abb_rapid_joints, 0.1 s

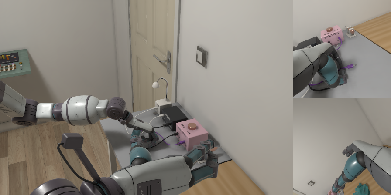R joints 33 68 3 121 -95 44 -101, 628 -306 612, 30 92 -26, 95 -31 2, 119, tips 21 -14 152, 30 130 154, 6 130 155. L joints 14 39 -6 102 36 -60 32, 637 383 20, 5 -27 -96, -97 -23 2, 12, tips 24 -35 133, 26 -81 135, 9 -54 92. Torso joints 551. Base. Camera 540 -753 994, 8 85 -51, 99 -10 -1
T_ROB_R: MoveAbsJ [32.9,67.9,3.2,121.4,-94.8,44.0,-100.8], vmax, fine, tool0;
T_ROB_R: g_MoveTo 119.0;
T_ROB_R: Set_thumb [21.3,-13.6,151.9];
T_ROB_R: Set_index [29.9,129.6,153.6];
T_ROB_R: Set_middle [5.8,130.2,154.5];
T_ROB_L: MoveAbsJ [14.0,39.1,-6.3,102.3,35.6,-59.8,32.2], vmax, fine, tool0;
T_ROB_L: g_MoveTo 12.1;
T_ROB_L: Set_thumb [24.1,-35.1,133.2];
T_ROB_L: Set_index [25.8,-81.1,135.0];
T_ROB_L: Set_middle [8.9,-54.1,92.3];
Set_torso [550.7];
Set_base [0.0,0.0,0.0];

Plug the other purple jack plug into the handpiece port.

T_ROB_R: Set_thumb [21.2,-13.5,151.9];
T_ROB_L: MoveAbsJ [14.6,37.7,-7.4,102.0,33.8,-60.0,32.9], vmax, fine, tool0;
T_ROB_L: g_MoveTo 12.4;
T_ROB_L: Set_thumb [24.3,-35.2,133.1];
T_ROB_L: Set_index [25.7,-81.0,135.0];
T_ROB_L: Set_middle [8.9,-54.5,91.8];
Set_base [0.1,-0.1,0.0];
